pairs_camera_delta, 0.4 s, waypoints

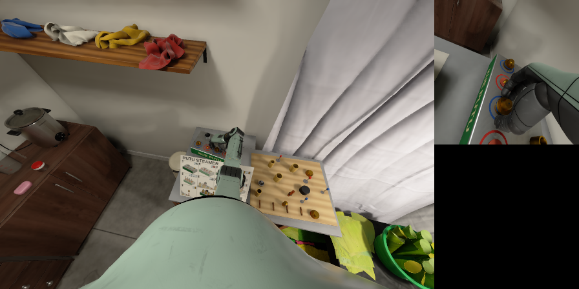R -1 33 1082, -2 59 81, -82 -47 32, 45, tips 19 24 148, 31 88 150, 8 88 150, -13 48 79. Base. Camera 1767, 2 -60 -80

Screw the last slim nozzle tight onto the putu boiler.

position x=+1 y=+0 z=+1 rotation rx=-0.3 ry=+0.9 rz=+1.1 grip=-10 thumb thumb_x=+0 thumb_y=+5 thumb_z=+0 index index_x=-1 index_y=-7 index_z=+0 middle middle_x=+0 middle_y=-6 middle_z=+0 ring ring_x=+0 ring_y=+0 ring_z=+0
